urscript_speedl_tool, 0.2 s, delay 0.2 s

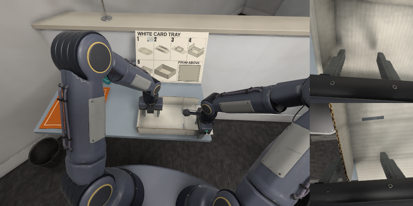R 218 667 316, 0 100 0, 4 0 100, 70. L -20 655 400, 0 100 -1, 100 0 -4, 60. Base. Camera 694, 0 81 59, 100 0 0

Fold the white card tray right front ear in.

speedl(in_tool([0.000, 0.000, 0.000, 0.00, 0.00, 0.00]), a=5) # right
rq_move(92) # right
speedl(in_tool([-0.002, 0.002, 0.039, 0.00, 0.00, 0.00]), a=5) # left
rq_move(117) # left
set_base([0.000, 0.000, 0.00])
